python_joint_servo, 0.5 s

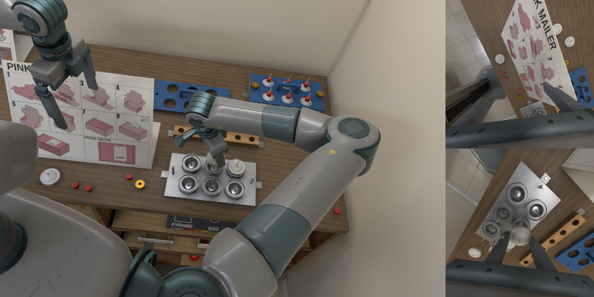R joints 91 30 -107 118 -108 85 -44, 546 -152 98, 18 -18 -97, 70 71 0, 54. L joints 92 46 -72 132 105 -103 -2, 435 201 290, -1 0 -100, 100 0 -1, 128. Torso joints 789. Base. Camera 25 -244 950, 54 8 -84, 32 -94 12
right.servo_j([1.590, 0.529, -1.872, 2.065, -1.887, 1.492, -0.776])
right.gripper.move(0.054)
left.servo_j([1.603, 0.802, -1.251, 2.310, 1.825, -1.803, -0.028])
left.gripper.move(0.128)
torso.move(0.789)
base.move(0.000, 0.000, 0.000)

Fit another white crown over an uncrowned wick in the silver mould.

right.servo_j([1.576, 0.524, -1.887, 2.056, -1.907, 1.477, -0.772])
right.gripper.move(0.044)
left.servo_j([1.600, 0.802, -1.253, 2.311, 1.821, -1.801, -0.028])
torso.move(0.790)
